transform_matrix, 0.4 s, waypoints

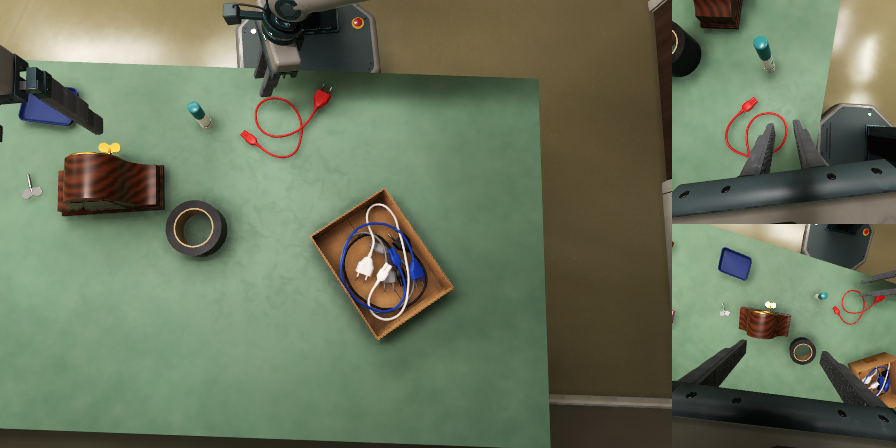R 657 -352 354, 0 0 -100, 0 100 0, 128. L 476 -85 82, 8 -33 -94, -98 -21 -1, 32. Camera 903 27 906, -14 2 -99, 9 100 0
right matrix: -1.000 0.001 -0.002 0.657 0.001 1.000 0.001 -0.352 0.002 0.001 -1.000 0.354; gripper: 0.128
left matrix: 0.191 -0.979 0.075 0.476 -0.921 -0.206 -0.332 -0.085 0.340 -0.006 -0.940 0.082; gripper: 0.032

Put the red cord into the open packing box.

right matrix: -1.000 0.001 -0.001 0.657 0.001 1.000 0.000 -0.352 0.001 0.000 -1.000 0.354
left matrix: 0.127 -0.991 0.050 0.476 -0.932 -0.136 -0.335 -0.082 0.339 -0.004 -0.941 0.015
